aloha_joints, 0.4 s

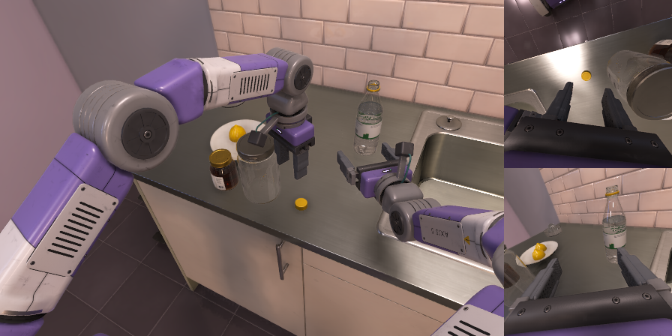R joints 36 60 28 93 117 34 -3, 668 -160 1040, 85 50 -18, 51 -86 -3, 94. L joints -27 64 -12 55 -9 70 -11, 573 -21 1066, 0 0 -100, 57 82 0, 50. Torso joints 332. Camera 59 -197 1594, 64 34 -69, 36 -93 -12
[-0.463, 1.109, -0.212, 0.958, -0.151, 1.217, -0.187, 0.53, 0.635, 1.053, 0.485, 1.624, 2.045, 0.594, -0.051, 1.00, 0.332]

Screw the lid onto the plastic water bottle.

[-0.488, 1.243, -0.354, 0.892, 0.010, 1.149, 0.541, 0.53, 0.455, 1.095, 0.371, 1.436, 2.465, 0.505, -0.231, 1.00, 0.332]
